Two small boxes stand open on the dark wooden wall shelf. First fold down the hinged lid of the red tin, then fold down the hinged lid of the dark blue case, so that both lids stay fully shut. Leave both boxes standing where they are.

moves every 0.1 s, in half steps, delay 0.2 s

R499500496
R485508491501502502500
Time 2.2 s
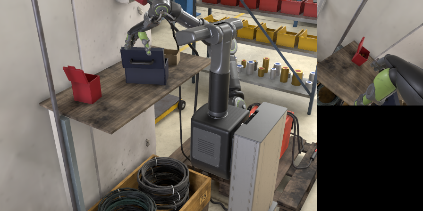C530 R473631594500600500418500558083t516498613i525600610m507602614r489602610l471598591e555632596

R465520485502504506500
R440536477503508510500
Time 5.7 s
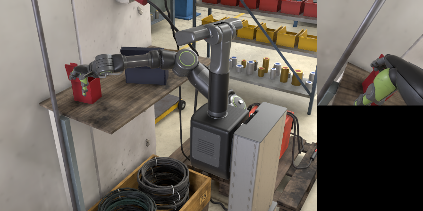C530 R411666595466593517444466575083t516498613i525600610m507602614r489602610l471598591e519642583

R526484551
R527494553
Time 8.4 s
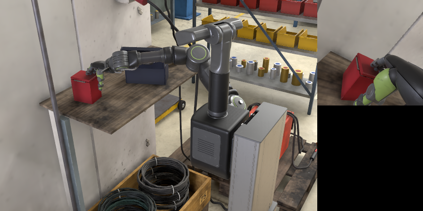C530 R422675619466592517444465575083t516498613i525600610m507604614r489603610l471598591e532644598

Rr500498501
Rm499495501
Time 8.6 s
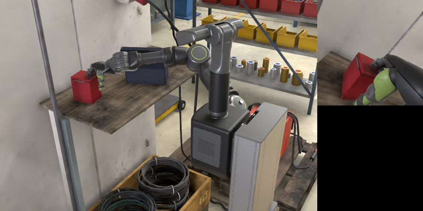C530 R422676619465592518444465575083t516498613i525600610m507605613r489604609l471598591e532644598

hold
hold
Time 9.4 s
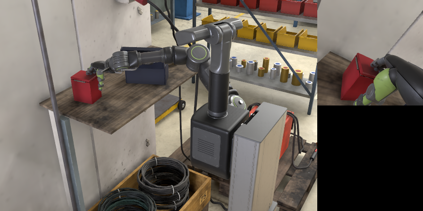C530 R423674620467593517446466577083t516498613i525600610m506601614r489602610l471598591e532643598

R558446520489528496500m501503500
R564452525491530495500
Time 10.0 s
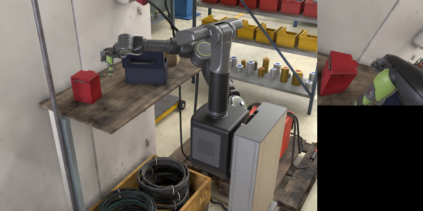C530 R440661627475595516469476592083t516498613i525600610m507602615r489602610l471598591e539638597

R549496522495522497500
R535498515495516497500
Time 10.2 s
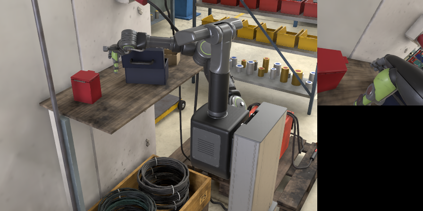C530 R446659630477596515478480595083t516498613i525600610m507602615r489602610l471598591e541638597

R519498508
hold
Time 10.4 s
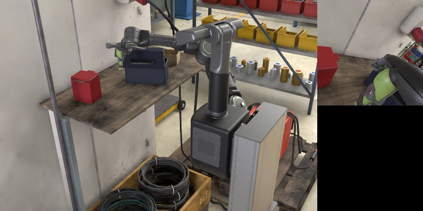C530 R451659632479597515485482597083t516498613i525600610m507602615r489602610l471598591e543637598

hold
hold
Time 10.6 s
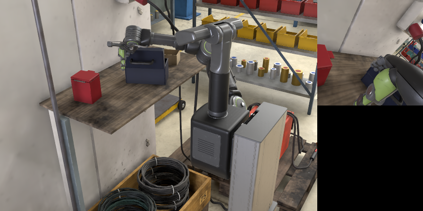C530 R452659633480597514487483598083t516498613i525600610m507602615r489602610l471598591e543637598

hold
hold
R501498494
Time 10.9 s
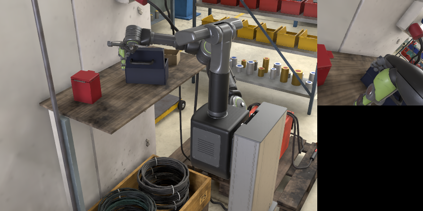C530 R452659633480597514487483598083t516498613i525600610m507602615r489602610l471598591e543637598

hold
hold
hold
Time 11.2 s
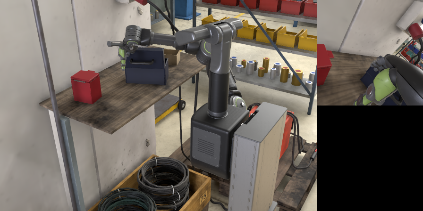C530 R452659633480597514487483598083t516498613i525600610m507602615r489602610l471598591e543637598

R503502513
R504502530
R507498543
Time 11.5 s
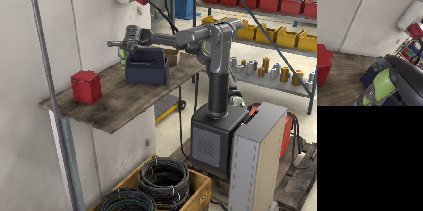C530 R452659633480597514486483598083t516498613i525600610m507602615r489602610l471598591e543637598

R508492545
R511484548
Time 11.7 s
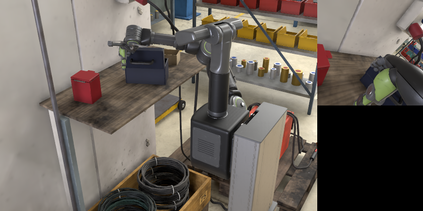C530 R453659637480597514487483598083t516498613i525600610m507602615r489602610l471598591e543638599

R510482554
R511484558
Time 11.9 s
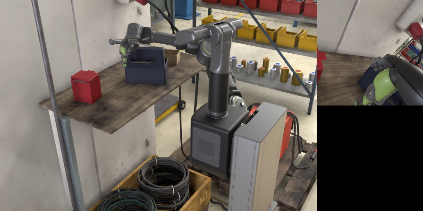C530 R454659641480597514486483598083t516498613i525600610m507602615r489601610l471597591e543639599

R511492561r499502499
R511500561
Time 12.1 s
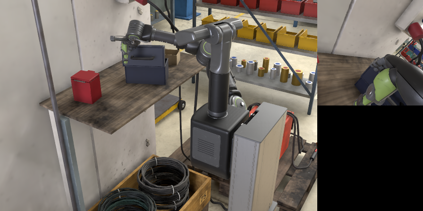C530 R455657647480597514486483598083t516498613i525600610m507602615r489601610l471598591e542640600

R511508561
R510518556r500504499
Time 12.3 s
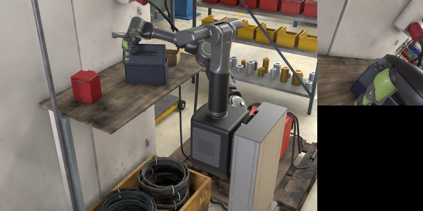C530 R456656653480597514486483598083t516498613i525600610m507602615r489600611l471598591e541641601

R510524554r500505498
R508530548r500505498
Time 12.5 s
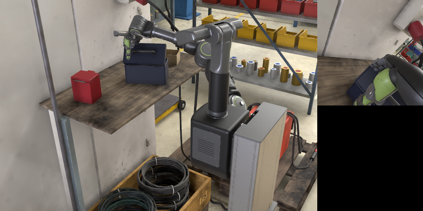C530 R457658660480597514486483598083t516498613i525600610m507602615r488599611l471598591e540643602

R507534541r500501499
R505532529r500499500
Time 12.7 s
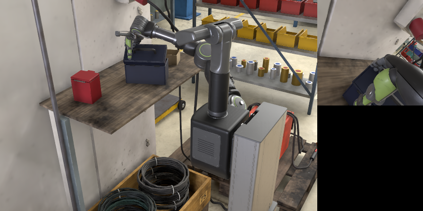C530 R458660665481597514486483598083t516498613i525600610m507602615r488603610l471598591e540645603

R505528522
R503514510
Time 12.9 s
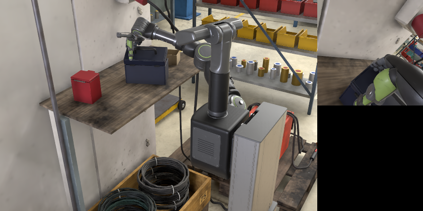C530 R458664669481597514486483598083t516498613i525600610m507602615r488603609l471598591e540647604

Rr500500501
hold
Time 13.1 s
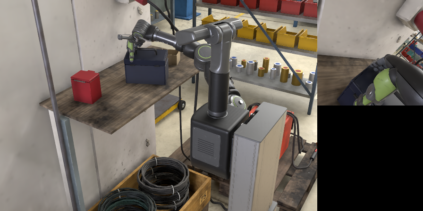C530 R459667671480597514486483598083t516498613i525600610m507602615r488602609l471598591e540647605

hold
hold
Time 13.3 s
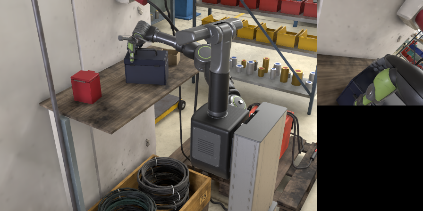C530 R459667672480597514486483598083t516498613i525600610m507602615r488603610l471598591e540648605

R500500497
R502502499
R501506502
R503508503
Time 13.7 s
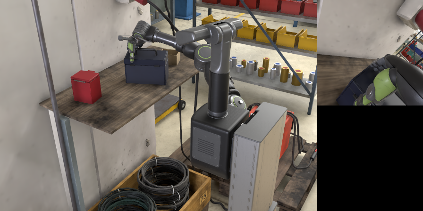C530 R459667672480597514487483598083t516498613i525600610m507602615r488602610l471598591e540648605

R503510503
R503510500
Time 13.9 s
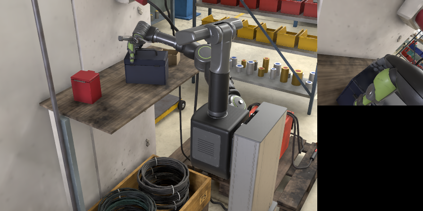C530 R459668672480597514486483598083t516498613i525600610m507602615r488602610l471598591e540648605

R502510499
R500510497
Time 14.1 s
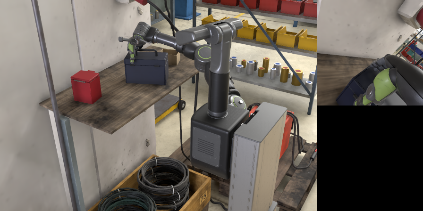C530 R459669673480597514487483598083t516498613i525600610m507602615r488602610l471598591e541648606

R500514497
R499516498
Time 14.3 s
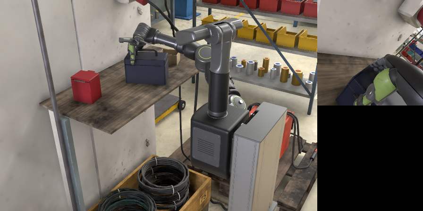C530 R459670673480597515487483598083t516498613i525600610m507603615r488602610l471598591e541648606

R498498501m499497500
Rr500499500
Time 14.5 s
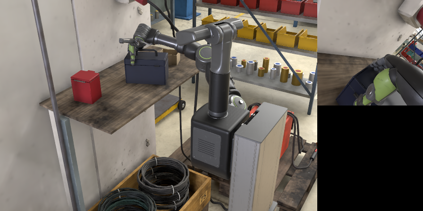C530 R459670672480597516487482597083t516498613i525600610m507605614r488602610l471598591e542648606

R498498501m499496500
R499500496500500500500
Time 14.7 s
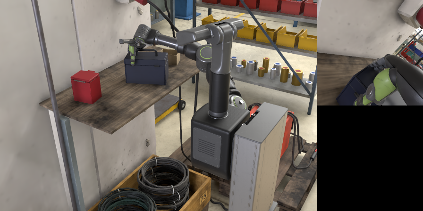C530 R459670673480597515487482597083t516498613i525600610m507603614r488602610l471598591e541648606

Rr500499501
Rm499497501
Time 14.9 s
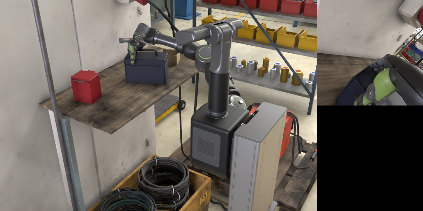C530 R459670673480597515487482597083t516498613i525600610m507603614r488601610l471598591e541648606

R501492494r500500501
R502470493r500501500
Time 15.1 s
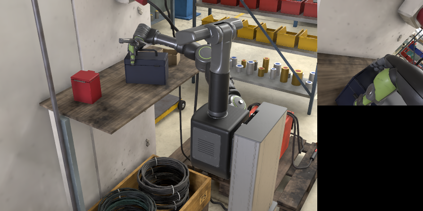C530 R459670673480597515487482597083t516498613i525600610m507603613r488601610l471598591e541648606

R504444492m500498501
R510420487m501501500
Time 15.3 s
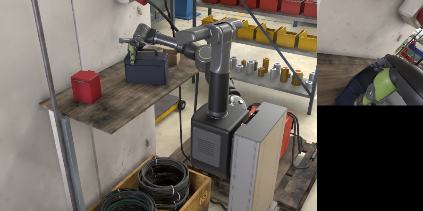C530 R459670673480597515487482597083t516498613i525600610m506601614r488601610l471598591e541648605

R519410479
R531408465
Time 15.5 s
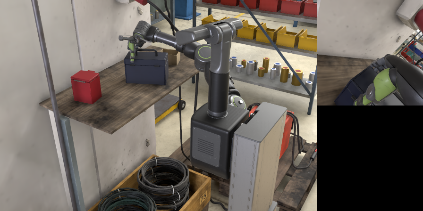C530 R459664673480597515487482598083t516498613i525600610m506601615r488602610l471598591e539646604

R539418453m500501500
R548440441
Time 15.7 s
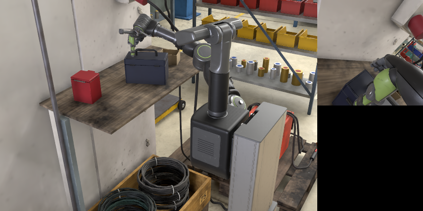C530 R461655671480597515487482598083t516498613i525600610m507601614r488602610l471598591e539643602

R545462438
R537480444
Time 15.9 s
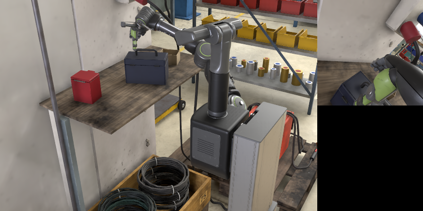C530 R465647666480597515487482597083t516498613i525600610m507602614r488602610l471598591e545640601

R523490456
R510498474
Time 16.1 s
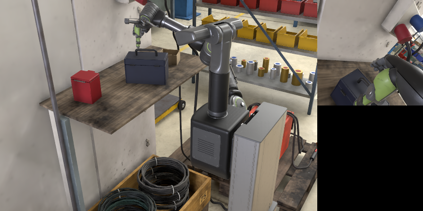C530 R470644660480597516487482597083t516498613i525600610m507602614r488602610l471598591e551639601

hold
hold
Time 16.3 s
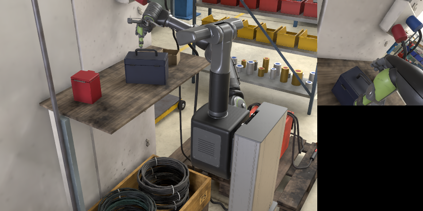C530 R472643656480597516487482597083t516498613i525600610m507602614r488602610l471598591e553638601

hold
hold
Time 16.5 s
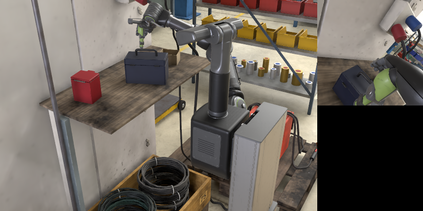C530 R472644656480597515487482597083t516498613i525600610m507602614r488602610l471598591e553638601

hold
hold
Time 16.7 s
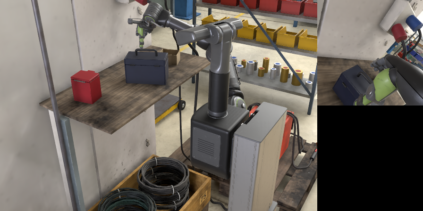C530 R472644656480597515487482597083t516498613i525600610m507602614r488602610l471598591e553638601

hold
R500498497
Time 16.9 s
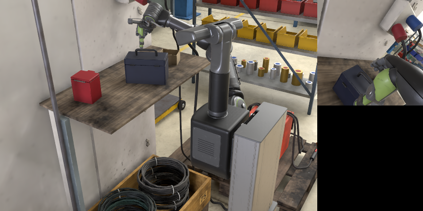C530 R472644656480597515487482597083t516498613i525600610m507602614r488602610l471598591e553638601

hold
hold
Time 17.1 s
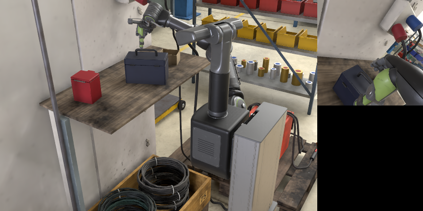C530 R472644656480597515487482597083t516498613i525600610m507602614r488602610l471598591e553638601

hold
hold
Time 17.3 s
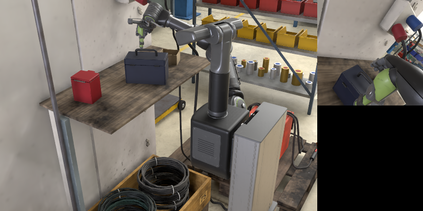C530 R472644656480597515487482597083t516498613i525600610m507602614r488602610l471598591e553638601

done
